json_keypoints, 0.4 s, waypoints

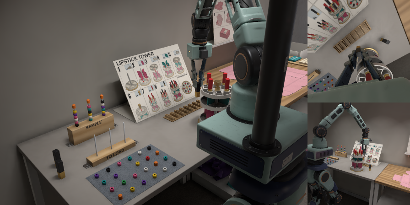R 465 -258 900, 0 1 -100, -35 -94 -1, 17. Base. Camera -368 711 1408, 69 -58 -43, -65 -76 -3
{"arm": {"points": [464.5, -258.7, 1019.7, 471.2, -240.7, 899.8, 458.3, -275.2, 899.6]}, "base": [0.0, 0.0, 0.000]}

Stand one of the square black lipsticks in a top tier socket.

{"arm": {"points": [411.9, -290.7, 1147.3, 417.7, -281.8, 1027.4, 406.7, -298.5, 1027.3]}}
